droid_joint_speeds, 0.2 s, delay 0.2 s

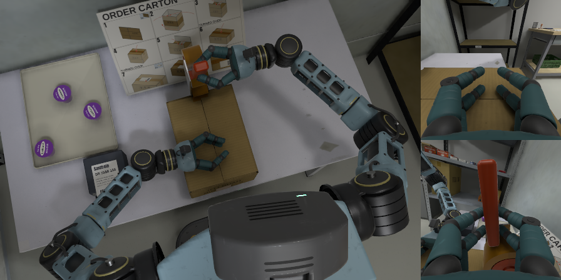R joints 30 37 -37 90 133 -57 -9, 497 -40 344, 7 100 0, 97 -7 24, 15, tips 18 -15 130, 19 16 131, -19 18 131, -19 -13 130. L joints 22 37 -67 90 137 -42 -22, 339 -43 150, -7 -98 -17, -100 7 0, 20, tips 18 18 131, 19 -18 131, -19 -18 131, -19 18 131. Torso joints 793. Base. Camera 95 69 1250, 24 -8 -97, -32 -95 0

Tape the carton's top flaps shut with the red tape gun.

[-0.52, 0.26, 0.12, 0.59, 0.00, 0.26, -0.26, 1.00, 0.000, 0.000, 0.000, 0.000, 0.000, 0.000, 0.000, 0.000, 0.000, 0.000, 0.000, 0.000, 0.05, 0.12, -0.02, 0.22, -0.02, 0.08, 0.13, 0.82, 0.000, 0.000, 0.000, 0.000, 0.000, 0.000, 0.000, 0.000, 0.000, 0.000, 0.000, 0.000, 0.002, 0.000, 0.000, 0.00]
